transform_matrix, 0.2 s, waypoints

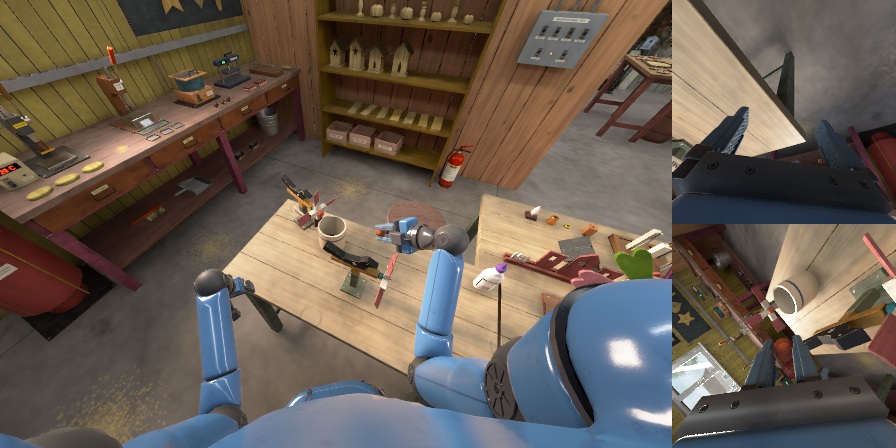R 522 -230 317, 66 47 -58, -64 -5 -77, 26. L 490 278 111, 29 4 -95, -20 98 -2, 94. Base. Camera 107 -13 877, 64 -11 -76, -17 -99 0
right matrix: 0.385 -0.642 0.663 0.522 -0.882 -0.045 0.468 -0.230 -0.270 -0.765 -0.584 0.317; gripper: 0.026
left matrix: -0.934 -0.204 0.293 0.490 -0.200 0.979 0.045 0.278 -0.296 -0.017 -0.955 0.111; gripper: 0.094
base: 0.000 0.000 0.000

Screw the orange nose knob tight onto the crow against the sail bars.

right matrix: 0.401 -0.629 0.666 0.518 -0.873 -0.042 0.486 -0.236 -0.277 -0.776 -0.566 0.310; gripper: 0.017
left matrix: -0.934 -0.204 0.293 0.491 -0.200 0.979 0.045 0.278 -0.296 -0.017 -0.955 0.111
